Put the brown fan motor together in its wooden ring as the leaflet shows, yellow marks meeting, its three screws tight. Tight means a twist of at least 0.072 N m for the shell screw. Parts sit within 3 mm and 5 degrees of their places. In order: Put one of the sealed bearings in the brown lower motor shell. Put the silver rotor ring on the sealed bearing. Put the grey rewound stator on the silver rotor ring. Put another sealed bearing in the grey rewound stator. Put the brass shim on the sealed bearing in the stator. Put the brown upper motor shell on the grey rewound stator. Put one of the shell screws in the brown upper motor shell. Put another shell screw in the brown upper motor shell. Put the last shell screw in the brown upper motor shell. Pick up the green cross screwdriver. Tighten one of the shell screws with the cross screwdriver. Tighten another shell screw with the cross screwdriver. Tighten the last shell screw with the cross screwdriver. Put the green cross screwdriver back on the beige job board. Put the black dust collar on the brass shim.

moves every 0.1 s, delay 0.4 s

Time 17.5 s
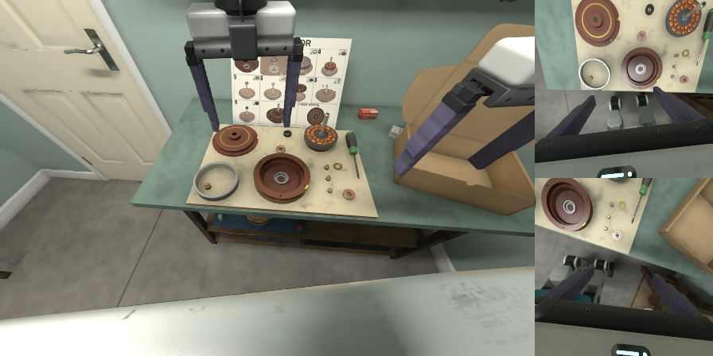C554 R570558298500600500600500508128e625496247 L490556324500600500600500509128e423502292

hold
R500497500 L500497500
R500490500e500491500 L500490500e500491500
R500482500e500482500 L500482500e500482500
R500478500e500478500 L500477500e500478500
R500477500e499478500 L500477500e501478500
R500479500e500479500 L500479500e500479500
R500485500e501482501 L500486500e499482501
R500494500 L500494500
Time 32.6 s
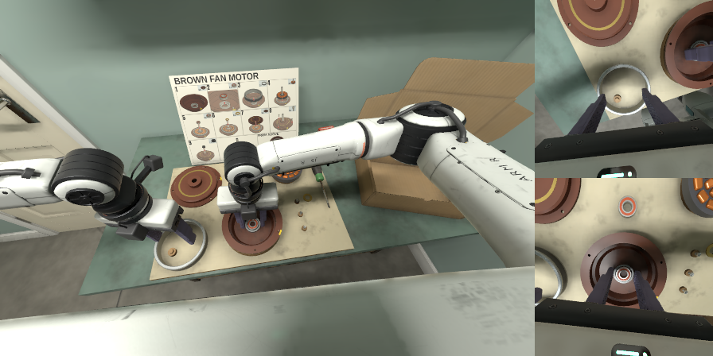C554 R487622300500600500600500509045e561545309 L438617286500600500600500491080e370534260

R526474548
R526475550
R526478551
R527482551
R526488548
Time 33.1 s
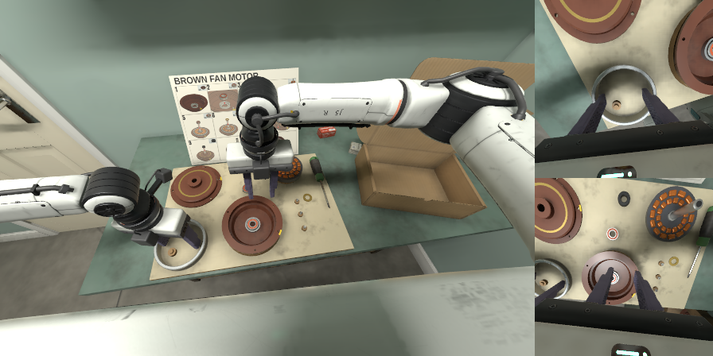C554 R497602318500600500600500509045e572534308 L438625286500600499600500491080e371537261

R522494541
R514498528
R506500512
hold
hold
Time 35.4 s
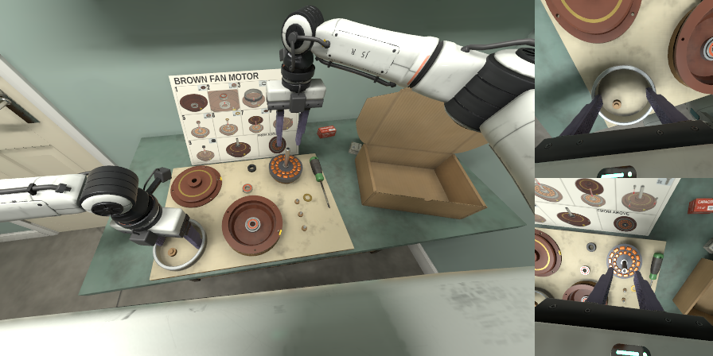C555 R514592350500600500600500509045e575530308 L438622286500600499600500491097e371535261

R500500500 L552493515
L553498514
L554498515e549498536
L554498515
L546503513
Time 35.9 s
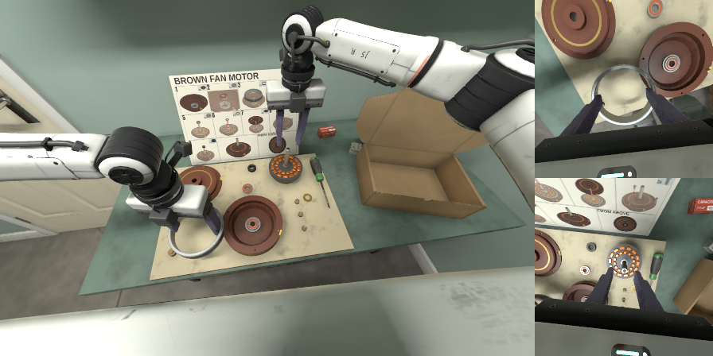C555 R514592350500600500600500509045e575530308 L459610292500600499600500492097e386530280

L533510509
L519510506
L509505504
L503501502
L500500500
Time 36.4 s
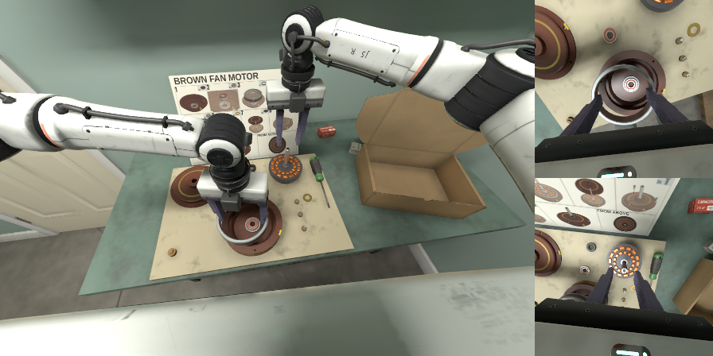C555 R514592350500600500600500509045e575530308 L484612299499600499600501492097e411532295

hold
hold
hold
L500502500
L500505500501501501500
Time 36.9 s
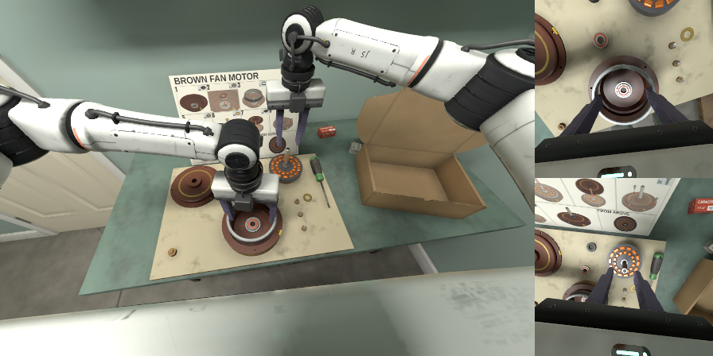C555 R514592350500600500600500509045e575530308 L487614300500600500600500491097e413533295

L500507500
L500506500500500500500
L500506499
L500506500
L501507500
L500506500
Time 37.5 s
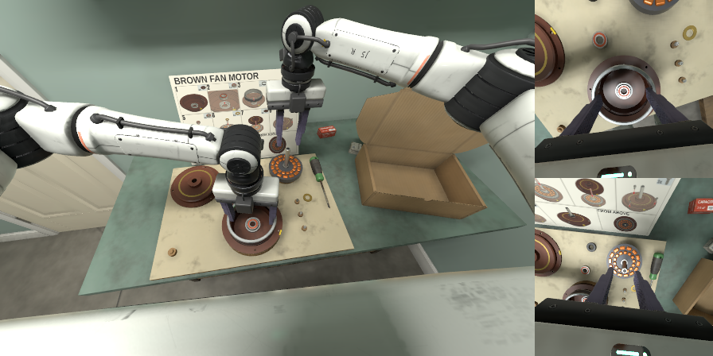C555 R514592350500600500600500509045e575530308 L487617300499600500600501491097e414535296

L500503500
hold
hold
R500500500500500500495 L500500500500500501490
L500500500500500501490
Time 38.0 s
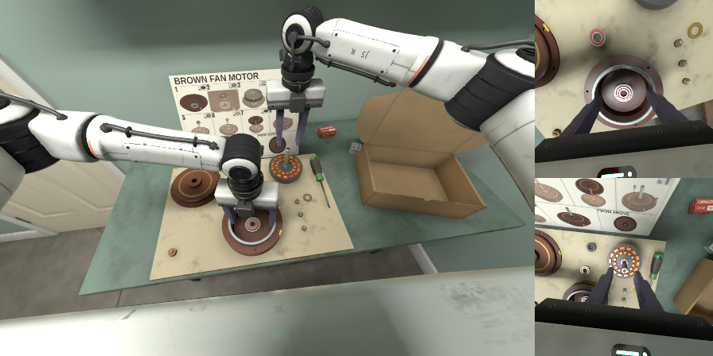C554 R514592350500600500600500509045e575530308 L487620300500600500600500491097e414537296

L500501500500500500490
hold
L500500500500500501490
L500500500500500500463
hold
L500500500500500500500
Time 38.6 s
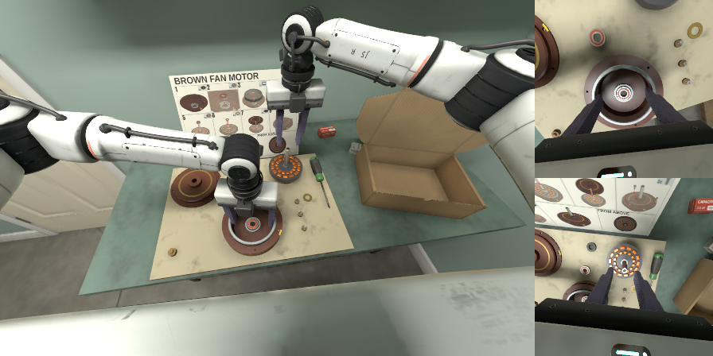C554 R514592350500600500600500509040e575530308 L487620300500600500600500491087e414537296

hold
hold
R501508500 L499492500
R501522499 L498478502e497484500
R501533499 L489473514
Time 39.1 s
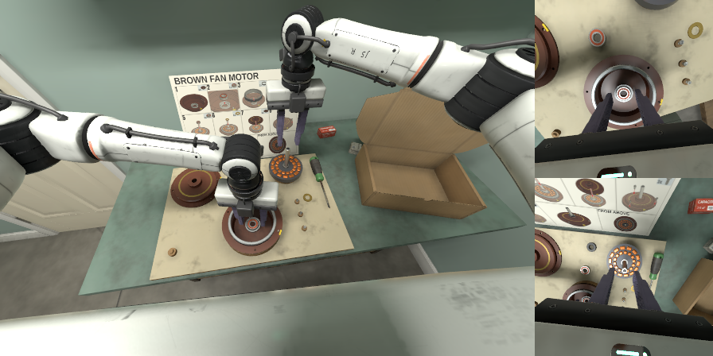C554 R514592350500600500600500509040e575530308 L487620300500600500600500491050e414537296

R501538500 L475480532
R500534500 L464488544
R500526500 L461493549
R500516500 L460494551
L459495550e490496495
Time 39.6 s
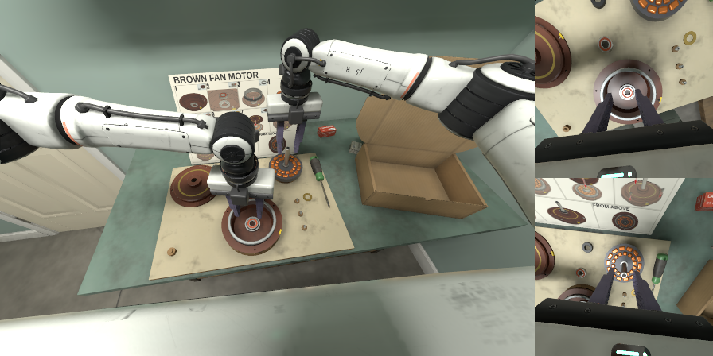C554 R514604350500600500600500509040e576536308 L481610307500600500600500491050e408530294

L462495546
L469496539
L479499527
L491499513
hold
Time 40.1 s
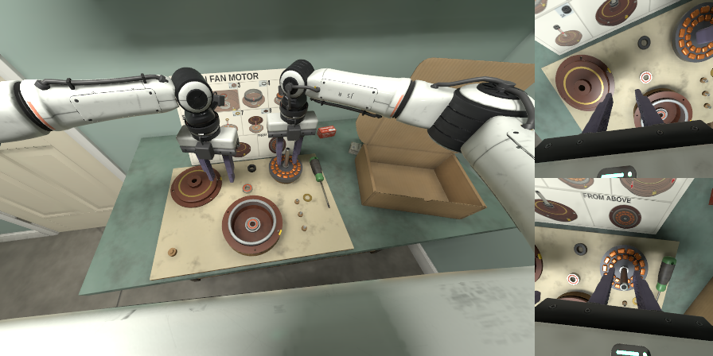C555 R514613350500600500600500509040e576540307 L462608332500600499600500491050e401531290

hold
hold
hold
hold
L501500499
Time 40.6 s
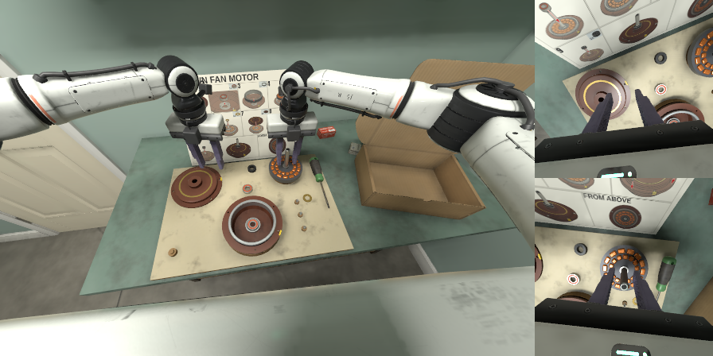C554 R514613350500600500600500509040e576540307 L454607341500600500600500491050e400531290

hold
hold
hold
R500500500500500500460
hold
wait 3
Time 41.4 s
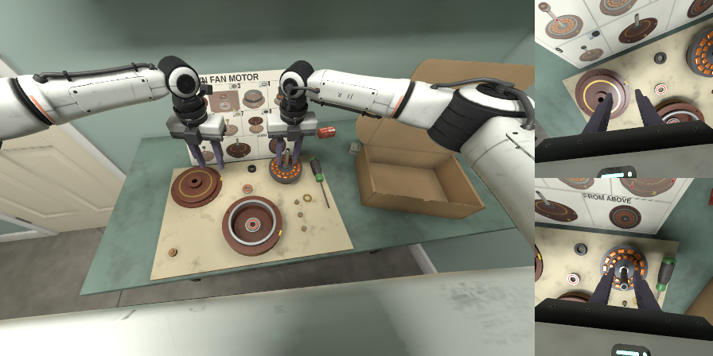C554 R514613350500600500600500509040e576540307 L454607341500600500600500491050e400531290

hold
R500497500
R500490500
R500483500
R499477500
R494471492
R488471479
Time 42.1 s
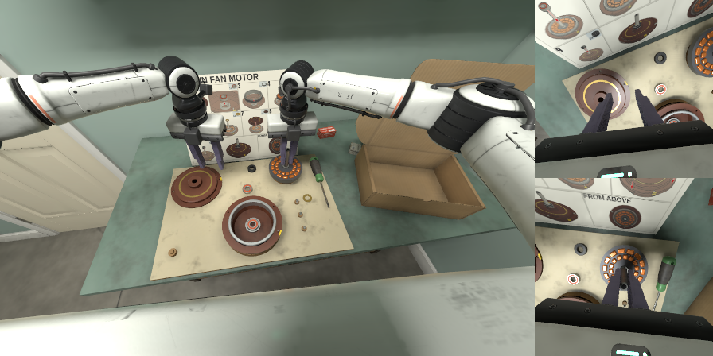C555 R514613350500600500600500509014e576540307 L454608341500600500600500491050e400531290

R482474469
R481480463
R480484462
R479489461
R478493461
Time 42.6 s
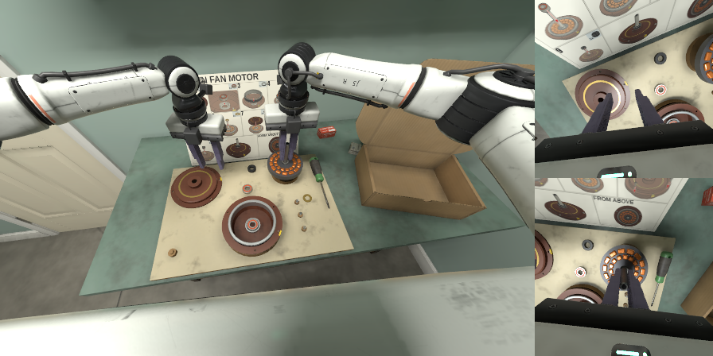C555 R512603345500600500600500509014e576535307 L454607341500600500600500491050e400531290

R478495461
R479496460
R479496460
R480497461
R481500463
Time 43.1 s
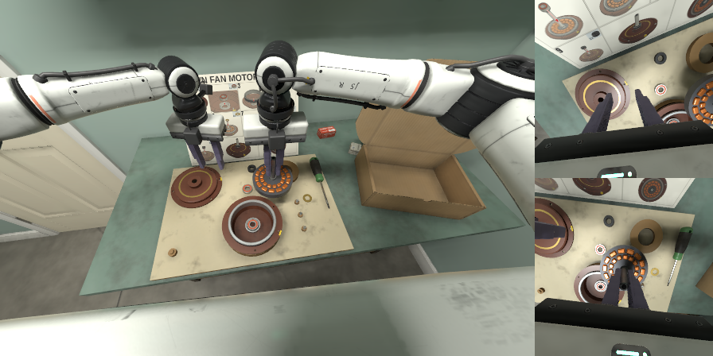C555 R500598325500600500600500509014e573533308 L454607341500600500600500491050e400531290

R485504472
R492508485
R498508495
R500504499
R500499500
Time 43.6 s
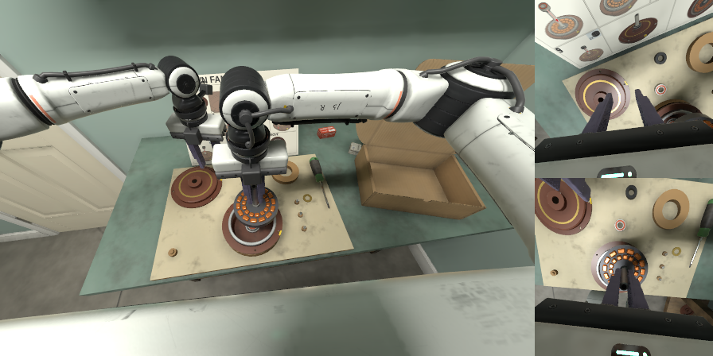C555 R488599302500600500600500509014e562535309 L454608341500600500600500491050e400531290

hold
R500496499
hold
hold
hold
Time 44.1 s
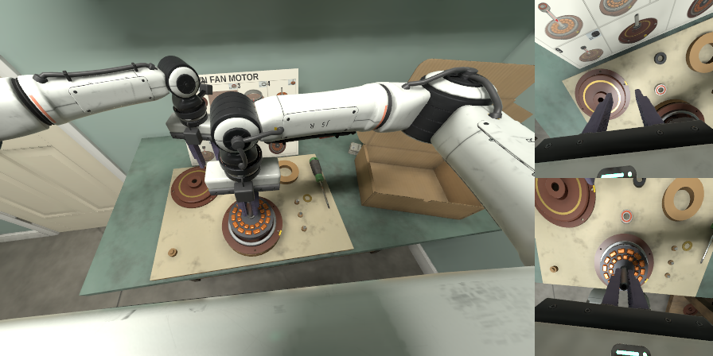C555 R487603299500600500600500509014e561537309 L454608341500600500600500491050e400531290

hold
hold
R500495499
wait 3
R500499500e499499500
R501503501e501501500
R501505501e501501500
R500505500e500500500
R500504499
R500504499
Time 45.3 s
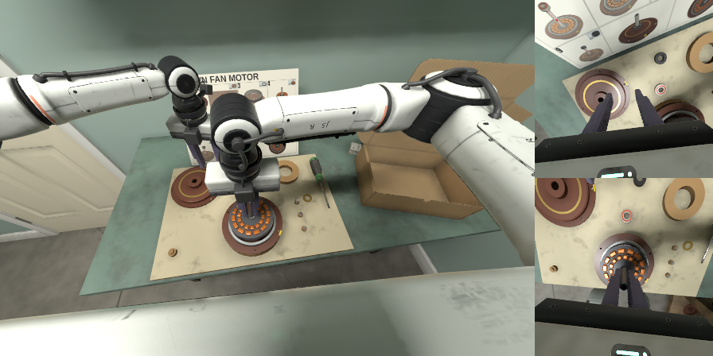C555 R487604299500600500600500509014e561537309 L454607341500600500600500491050e400531290

R500504500 L500500500
R500505500
R500505500
R500504499
hold
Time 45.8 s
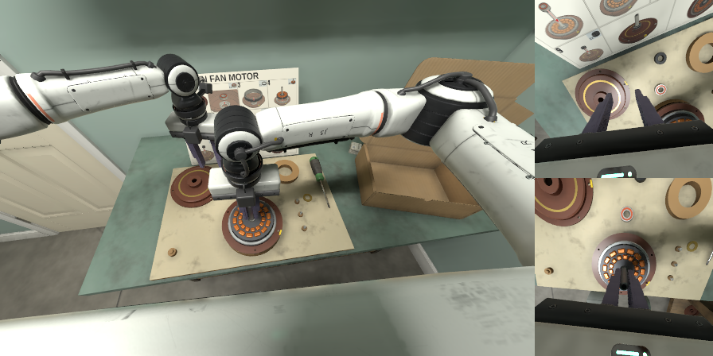C555 R487609299500600500600500509014e561538309 L454607341500600500600500491050e400531290

hold
R500500500500500500531
hold
hold
hold
hold
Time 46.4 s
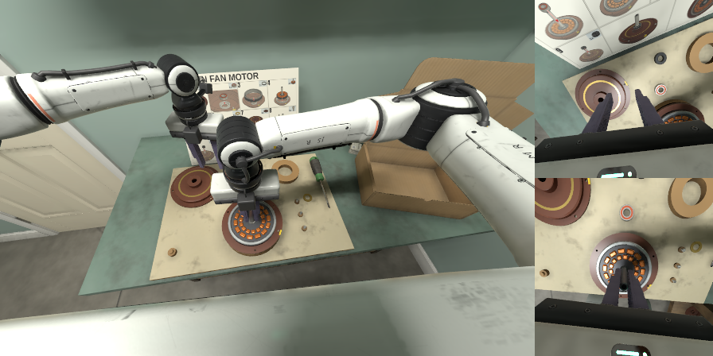C555 R487612299500600500600500509014e561540309 L454607341500600500600500491050e400531290

hold
R501498500
R500480500
R502462501500501500500
R515456507500505500500
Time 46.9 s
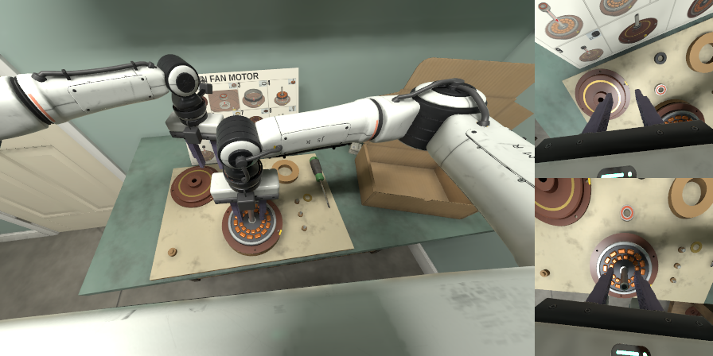C554 R487612300500600500600500509045e561540309 L454607341500600500600500491050e400531290

R530462515500509500500 L503500499
R543484522500514500500 L518503494
R551509526500517499500 L535506488e518498509
R553526527499518499500 L548508484
R551533526500519500500 L552510483
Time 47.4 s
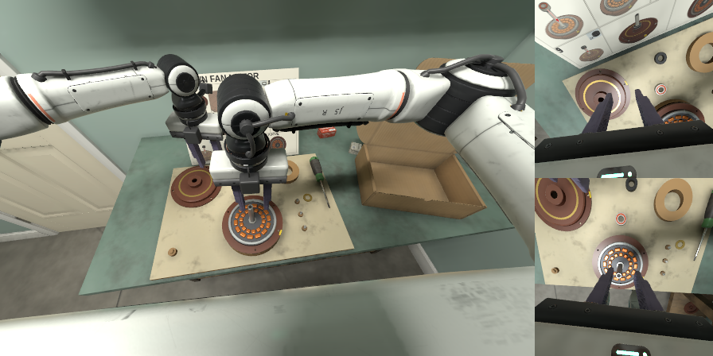C554 R492596302500600500600500503045e565533309 L455607341500600500600500491050e401531290

R549535525500519500500 L541518485
R547535524500518499500 L525523491
R541531522500515499500e526509483 L511516496
R533524517501512500500e519505486 L503505499
R518513509501507500500
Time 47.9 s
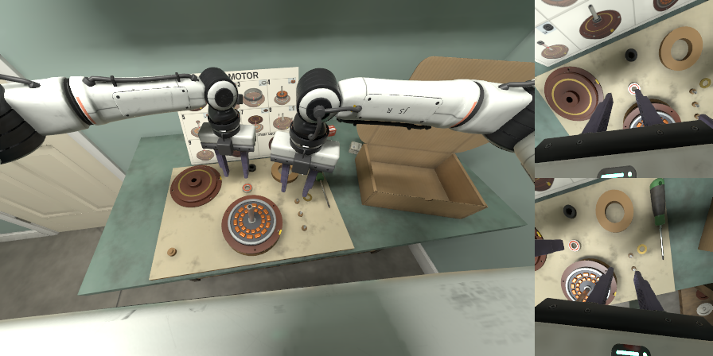C555 R519604316499600500596501470045e590536302 L476611334499600500600501491050e411531295

R506504503
hold
hold
hold
hold
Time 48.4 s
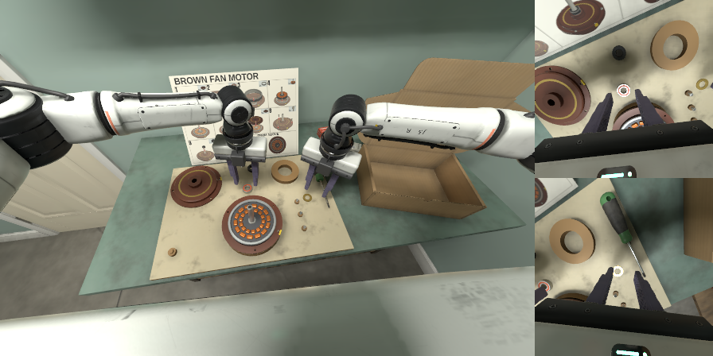C554 R536618324500600500587500450045e604541294 L481617332500600500600500491050e416535296

L500512501
L500523501
L500522501
L501515500
L500508500501499500500
L500503500
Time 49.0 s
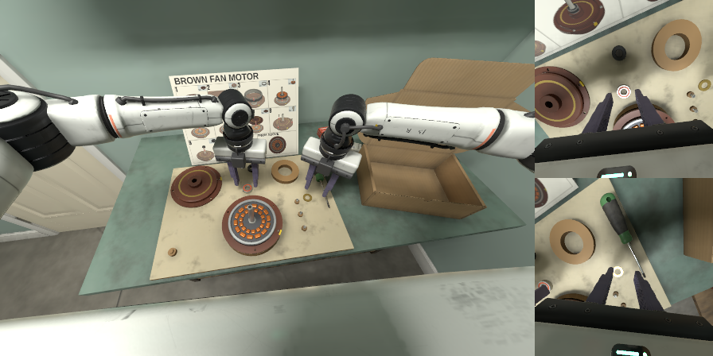C554 R536618324500600500587500450045e604541294 L481621332500600500600500491050e416536297

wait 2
L500500500500500500460
L500500500500500500460
L500500500500500500460
hold
L500500500500500500460
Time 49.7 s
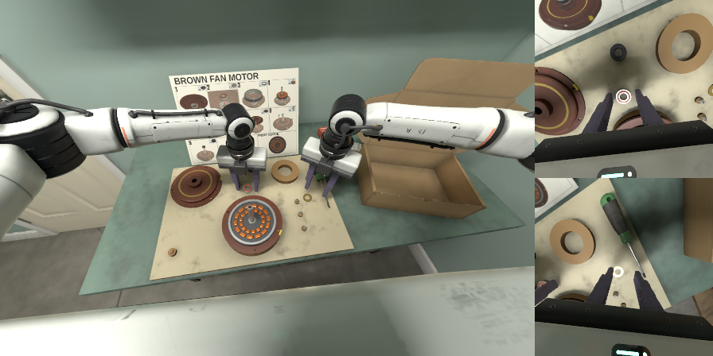C554 R536618324500600500587500450045e604541294 L481626332500600500600500492050e418540296

hold
L500490500
L500473499
L501459494e492475499
L503453484
L505453474
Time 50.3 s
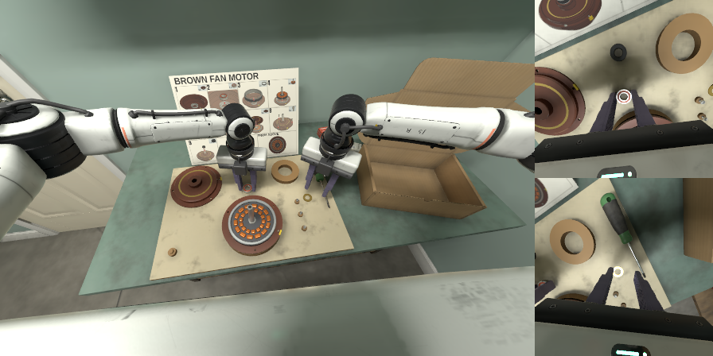C554 R536618324500600500587500450045e604541294 L481626332500600500600500492033e418541296

L506458466
L507465460
L508471456e497481497
L508480456e500484498
L508491462
